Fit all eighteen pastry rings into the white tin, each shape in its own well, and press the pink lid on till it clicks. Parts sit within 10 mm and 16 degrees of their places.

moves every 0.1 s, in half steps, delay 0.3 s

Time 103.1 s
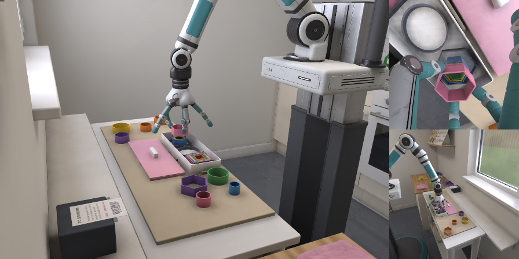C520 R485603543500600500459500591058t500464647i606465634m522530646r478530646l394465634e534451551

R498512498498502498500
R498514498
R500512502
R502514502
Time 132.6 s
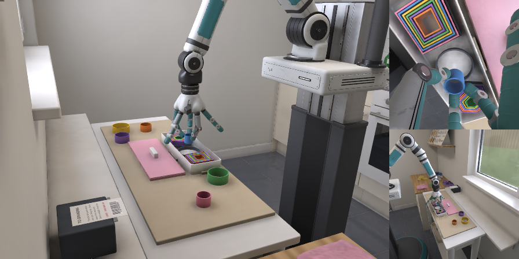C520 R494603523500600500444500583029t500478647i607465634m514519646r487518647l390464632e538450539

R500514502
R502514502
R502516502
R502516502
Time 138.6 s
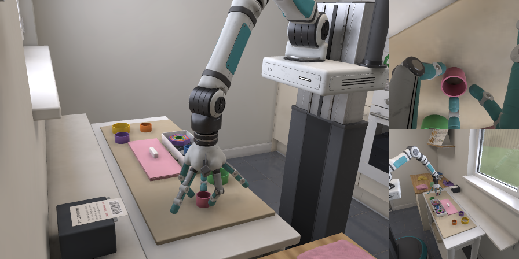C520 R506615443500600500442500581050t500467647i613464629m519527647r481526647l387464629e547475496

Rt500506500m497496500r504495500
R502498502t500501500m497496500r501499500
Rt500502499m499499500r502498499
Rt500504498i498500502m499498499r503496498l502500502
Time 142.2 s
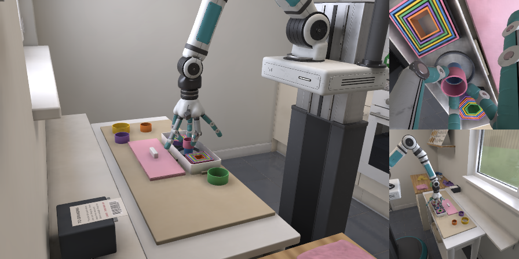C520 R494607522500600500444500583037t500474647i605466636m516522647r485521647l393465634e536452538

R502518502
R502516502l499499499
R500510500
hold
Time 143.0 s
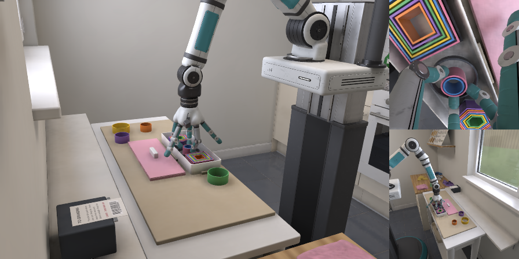C520 R494614522500600500444500583037t500473647i605466636m516521647r484521647l391464633e532457536

Rt500501500i501500499m500499500r500499500
Rt500499500i499500500m500501500r500501500
Ri499500501
Rt500499500i497501502m501501500r499501500
Rt500499500m501501500r499501500
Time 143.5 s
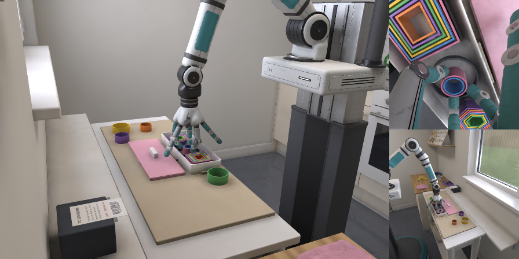C520 R494614522500600500444500583037t500473647i606466635m516521647r484521647l391464633e532457536

Rt500497500i498501502m502503500r498503500
Rt500494500i502499498m504505500r496505500l499500499
Rt500492499i507498494m505507500r495507499l497499498
Rl497499497
Ri509497493l496499497
hold
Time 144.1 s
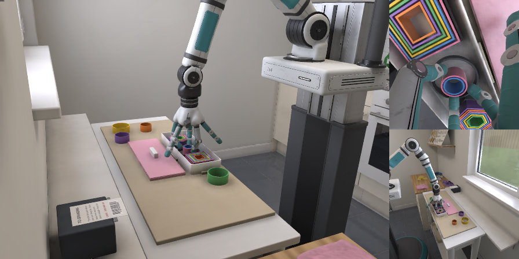C520 R494614522500600500444500583046t500469648i604466637m518525647r482525648l391464633e532457536

R500494502i506498494
R500474502
R499452506l499500499
R482444527500502500500
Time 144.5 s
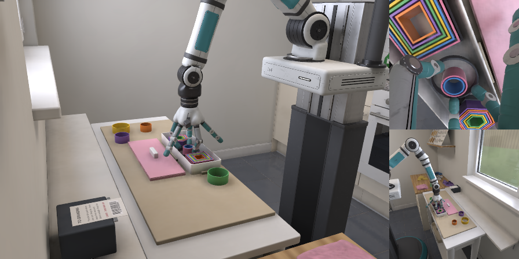C520 R494614522500600500444500583058t500463647i609464632m522530647r478530647l388463630e532457536

R461450553500504500500l498499498
R444470572500504500500
R439488580500506500500
R437498581500506500500l499500499
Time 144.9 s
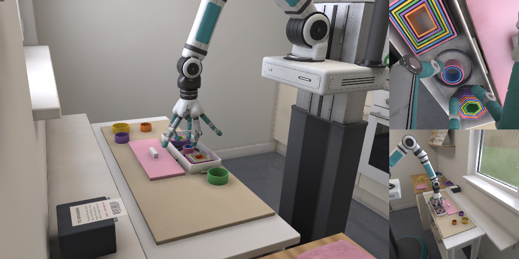C520 R492606525500600500444500583058t500463647i612464629m522530647r478530647l389464631e536452539

R439500582500506500500
R439498582500506500500
R439498580502508500500
R439498580502508500500
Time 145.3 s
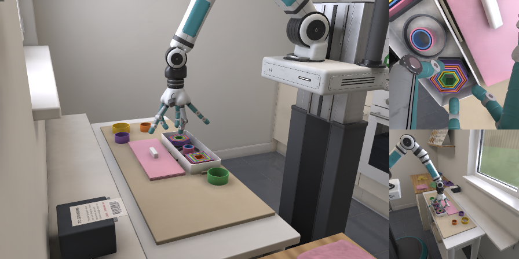C520 R479602541500600500448500585058t500463647i612464629m522530647r478530647l387463629e533452550

R439498580502506502500l498499498
R439498582500506502500
R439500580500506500500
R444504574502506500500
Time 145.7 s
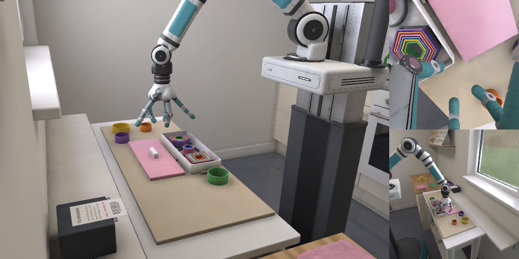C520 R466602558501600500452501588058t500463647i612464629m522530647r478530647l389464631e527458559

R449508567
R464514547500502502500
R480520527
R492514511
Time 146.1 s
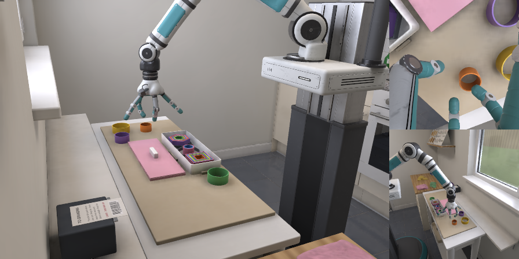C520 R453602576501600500456501590058t500463647i612464629m522530647r478530647l387463629e522465568

hold
hold
hold
hold
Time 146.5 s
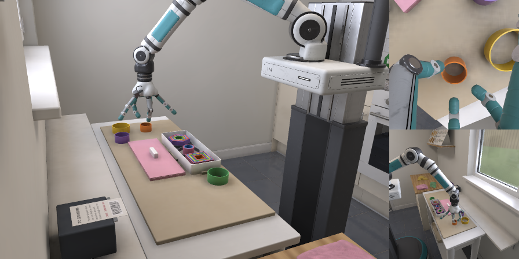C520 R447606583500600499457501590058t500463647i612464629m522530647r478530647l387463629e519472572

hold
hold
R504498499
hold
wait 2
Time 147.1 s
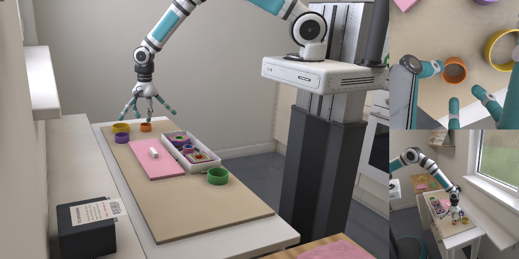C520 R447606583500600500457500590058t500463647i612464629m522530647r478530647l387463629e519472572

R500516498
R499534496502500498500
R501540496
R500532498
R502518502
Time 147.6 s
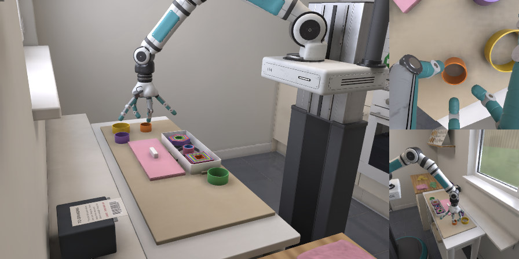C520 R447607582500600500457500590058t500463647i612464629m522530647r478530647l387463629e519472572

hold
R502498500
hold
Rt500502500m498498500r501499500
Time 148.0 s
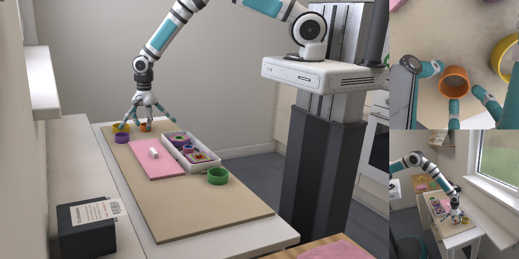C520 R447615582501600500457500590058t500463647i612464629m522530647r478530647l387463629e516478571

Rt500505500m497495500r503496500
Rm497495500
Rt500505500m497495500r503496500
Rt500505500m496495500r503496500
